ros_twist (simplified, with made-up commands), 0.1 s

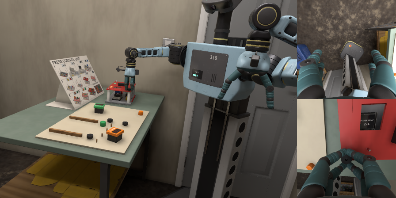R 189 -514 912, 0 1 -100, -66 -75 -1, 0, tips 19 -5 131, 19 6 131, -19 6 131, -19 -5 131. L 301 300 1092, 0 0 -100, 48 -88 0, 112, tips 19 66 131, 19 -66 131, -19 -66 131, -19 66 131. Base. Camera 894 606 1237, -59 -76 -28, -80 59 9

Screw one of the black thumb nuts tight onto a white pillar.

right_twist: {linear: {x: 0.000, y: 0.000, z: 0.000}, angular: {x: -0.01, y: 0.01, z: -2.18}}
right_gripper: {position: 0.000}
right_thumb: {thumb_x: 0.000, thumb_y: 0.000, thumb_z: 0.000}
right_index: {index_x: 0.000, index_y: 0.000, index_z: 0.000}
right_middle: {middle_x: 0.000, middle_y: 0.000, middle_z: 0.000}
right_ring: {ring_x: 0.000, ring_y: 0.000, ring_z: 0.000}
left_twist: {linear: {x: 0.000, y: 0.000, z: 0.000}, angular: {x: 0.00, y: 0.00, z: 0.00}}
left_gripper: {position: 0.112}
left_thumb: {thumb_x: 0.000, thumb_y: 0.000, thumb_z: 0.000}
left_index: {index_x: 0.000, index_y: 0.000, index_z: 0.000}
left_middle: {middle_x: 0.000, middle_y: 0.000, middle_z: 0.000}
left_ring: {ring_x: 0.000, ring_y: 0.000, ring_z: 0.000}
cmd_vel: {linear: {x: 0.000, y: 0.000}, angular: {z: 0.00}}
